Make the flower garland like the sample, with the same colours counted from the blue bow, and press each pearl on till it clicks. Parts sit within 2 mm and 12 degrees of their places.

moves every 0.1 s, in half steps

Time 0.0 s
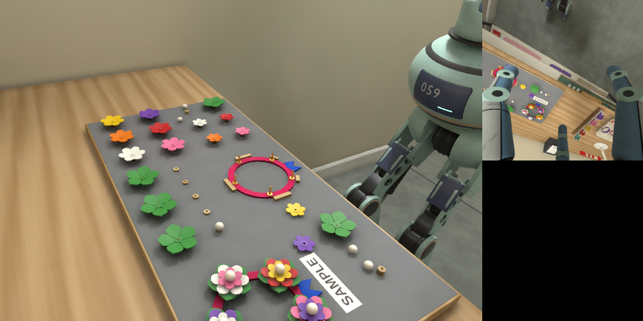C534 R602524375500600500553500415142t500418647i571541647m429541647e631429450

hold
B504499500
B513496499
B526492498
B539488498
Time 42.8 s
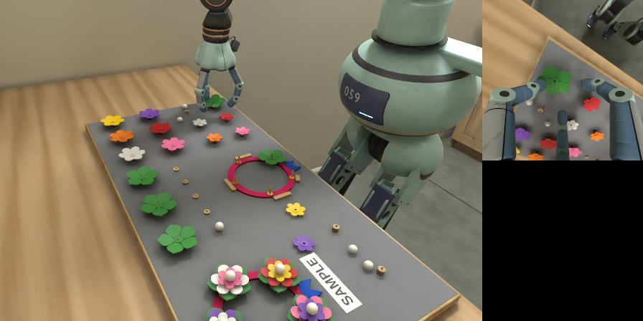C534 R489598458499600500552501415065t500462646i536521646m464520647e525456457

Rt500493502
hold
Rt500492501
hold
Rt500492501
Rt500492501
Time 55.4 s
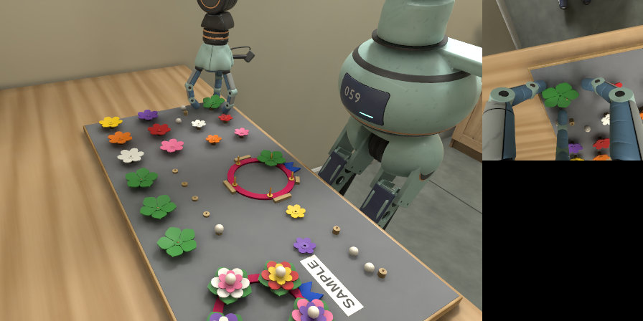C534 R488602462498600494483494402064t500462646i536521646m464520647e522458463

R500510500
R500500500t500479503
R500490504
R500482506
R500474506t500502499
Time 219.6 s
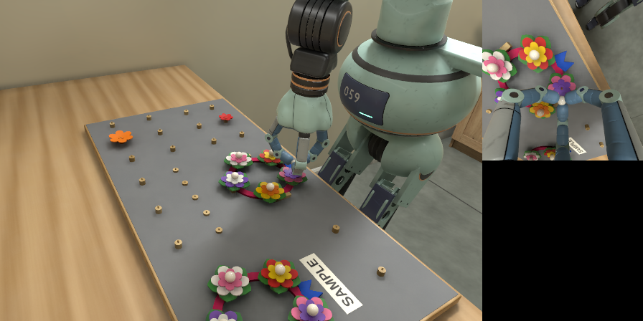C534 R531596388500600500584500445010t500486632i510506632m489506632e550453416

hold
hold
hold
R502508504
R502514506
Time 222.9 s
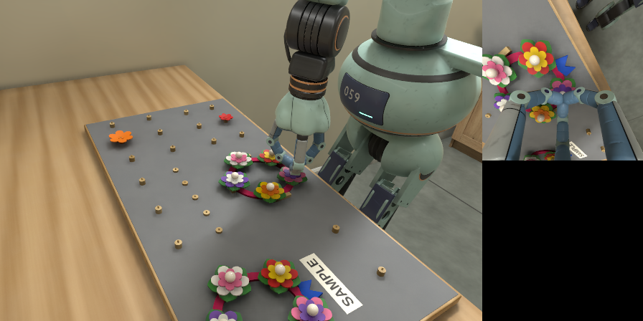C534 R530598390500600500584500445000t500493633i507504633m493504634e549454415

R500512500t500514489i482489483m518489483
Rt500520483i474485472m526485472
Rt500520483i474485471m526485471
Rt500519484i475486473m525485473
hold
Ri476486475m524485474
R500494502t500509493i485491486m515491486
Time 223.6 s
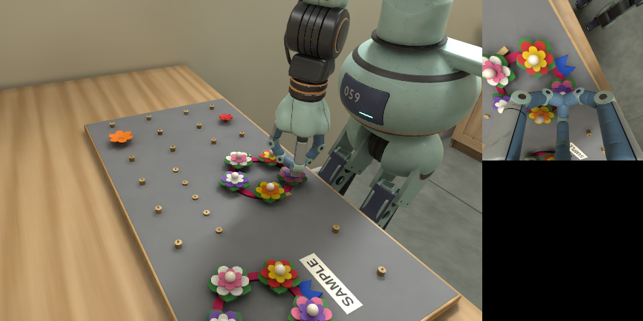C534 R530599389500600500584500445000t500495631i506504632m495504632e549454415

R500480504t500489503i507504502m493504502
R505470510t500470508i525514507m475514507
R511464519t500472507i527516507m473515507
R521456535t500478505
R530448548i510506502
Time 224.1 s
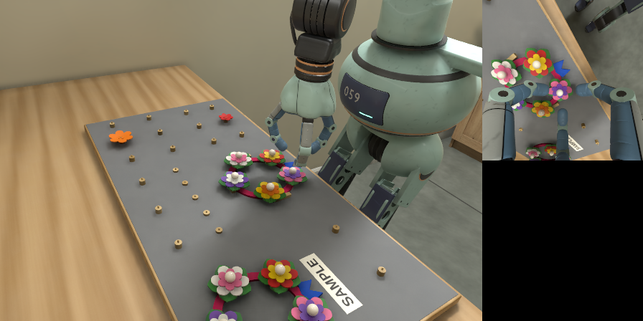C534 R533590394500600500584500445051t500466639i529517639m471517639e553447421

R532430552i504502501
R530414550
R523404536
R514408523
R507444510t500499500
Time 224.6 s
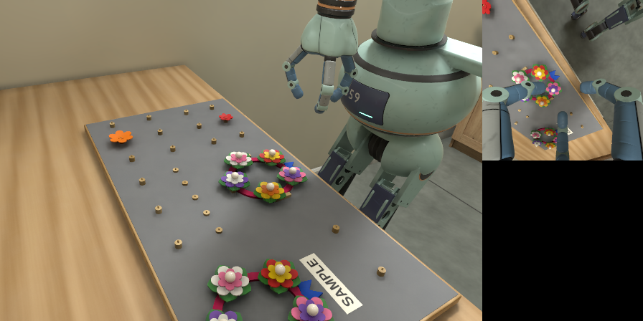C534 R539568405499600499584500445059t500463640i533519640m467518639e568430440

R502480502
hold
hold
hold
hold
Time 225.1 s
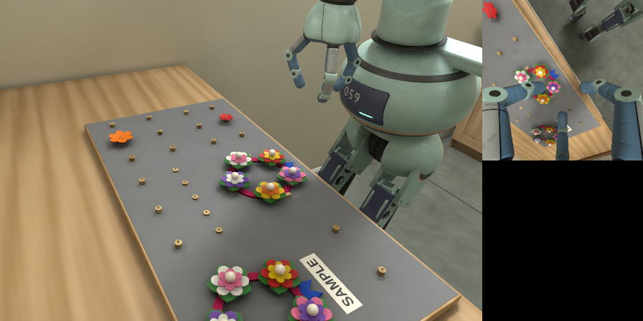C534 R540565405500600500584500445060t500462640i533519640m467519639e570429442

hold
hold
hold
hold
hold
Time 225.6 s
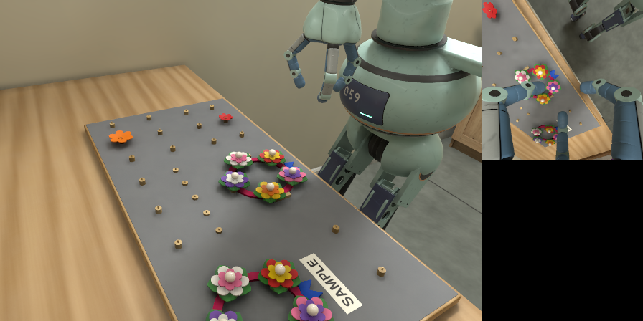C534 R540565405500600500584500445060t500462640i533519640m467519639e569429442

hold
hold
hold
hold
hold
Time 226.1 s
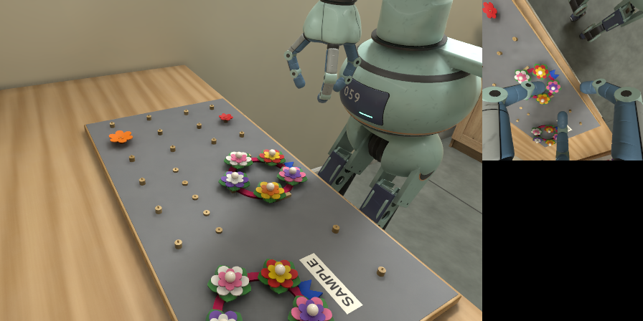C534 R540565405500600500584500445060t500462640i533519640m467519639e569429442

done
